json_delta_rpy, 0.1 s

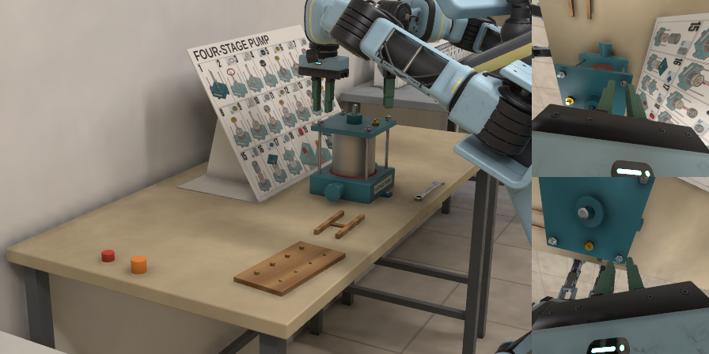R 451 -155 219, 0 -1 -100, 49 -87 1, 21. L 565 -25 220, 0 0 -100, 100 -9 0, 21. Base. Camera -266 1669 638, 48 -82 -30, -86 -50 0

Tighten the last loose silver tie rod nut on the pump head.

{"right": {"position": {"x": -0.4, "y": 0.3, "z": 0.0}, "rotation": {"roll": 0.0, "pitch": -0.1, "yaw": 0.6}}, "left": {"position": {"x": 1.9, "y": -1.7, "z": -0.8}, "rotation": {"roll": 0.2, "pitch": -0.1, "yaw": 4.5}}}
